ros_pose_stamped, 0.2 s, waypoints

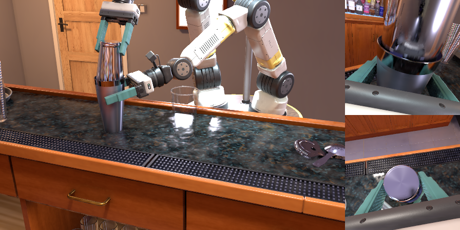R 714 -280 261, 57 -2 -82, 6 -100 7, 68. L 735 -300 119, 70 -69 -21, -70 -71 -1, 87. Camera 1679 286 484, -87 -33 -37, -35 94 -1
right_pose: {position: {x: 0.7143, y: -0.2795, z: 0.2612}, orientation: {x: 0.954, y: 0.038, z: 0.295, w: 0.024}}
right_gripper: {position: 0.0675}
left_pose: {position: {x: 0.7346, y: -0.2995, z: 0.1191}, orientation: {x: 0.718, y: -0.296, z: 0.583, w: 0.237}}
left_gripper: {position: 0.0869}

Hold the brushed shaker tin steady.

right_pose: {position: {x: 0.7167, y: -0.2822, z: 0.2572}, orientation: {x: 0.957, y: 0.034, z: 0.286, w: 0.013}}
right_gripper: {position: 0.0580}
left_pose: {position: {x: 0.7347, y: -0.2997, z: 0.1192}, orientation: {x: 0.718, y: -0.295, z: 0.584, w: 0.239}}
left_gripper: {position: 0.0770}
